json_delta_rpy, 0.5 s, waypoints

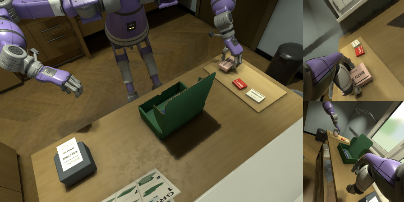R 388 -345 198, 9 15 -98, 48 86 17, 42, tips 15 18 124, 21 75 125, 4 75 125, -12 76 121. L 374 427 43, 0 0 -100, -95 -32 0, 50, tips 15 -13 125, 23 -78 126, 6 -78 125, -10 -40 60. Base. Camera 954 -159 722, -59 14 -79, 33 94 -9

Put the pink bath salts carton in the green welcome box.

{"right": {"position": {"x": -0.2, "y": -0.1, "z": 0.0}, "thumb": {"thumb_x": -0.1, "thumb_y": -0.2, "thumb_z": 0.0}, "index": {"index_x": 0.0, "index_y": 0.1, "index_z": 0.0}, "middle": {"middle_x": 0.0, "middle_y": 0.1, "middle_z": 0.0}, "ring": {"ring_x": -0.2, "ring_y": 0.2, "ring_z": -0.4}}, "left": {"position": {"x": 17.2, "y": -40.6, "z": 65.2}, "rotation": {"roll": 0.0, "pitch": -0.1, "yaw": -0.9}, "grip": 0.36, "thumb": {"thumb_x": 1.3, "thumb_y": -21.7, "thumb_z": -3.1}, "index": {"index_x": -0.9, "index_y": 11.3, "index_z": -1.9}, "middle": {"middle_x": -0.3, "middle_y": 10.3, "middle_z": -2.3}, "ring": {"ring_x": 0.0, "ring_y": -1.0, "ring_z": -3.0}}, "base": {"forward": 0.1, "left": 0.0, "turn_left": 0.0}}
